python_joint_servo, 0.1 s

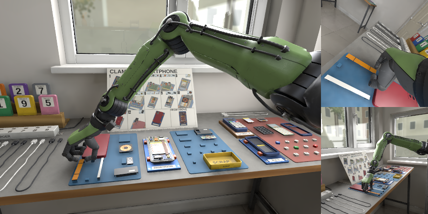R joints -51 125 89 0 126, 543 -462 4, 4 0 -100, 100 -2 4, 9, tips 18 30 107, 18 64 107, 6 43 74, -10 40 66. Torso joints 527. Base. Camera 383 94 375, -16 -93 -32, -99 17 2
arm.servo_j([-0.897, 2.181, 1.562, -0.007, 2.195])
arm.gripper.move(0.009)
arm.move_thumb(0.018, 0.030, 0.107)
arm.move_index(0.018, 0.064, 0.107)
arm.move_middle(0.006, 0.043, 0.074)
arm.move_ring(-0.010, 0.040, 0.066)
torso.move(0.527)
base.move(0.000, 0.000, 0.000)

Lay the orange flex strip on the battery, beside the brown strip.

arm.servo_j([-0.897, 2.180, 1.563, -0.008, 2.195])
arm.gripper.move(0.004)
arm.move_thumb(0.017, 0.035, 0.107)
arm.move_index(0.018, 0.059, 0.108)
arm.move_middle(0.006, 0.044, 0.074)
arm.move_ring(-0.010, 0.040, 0.065)
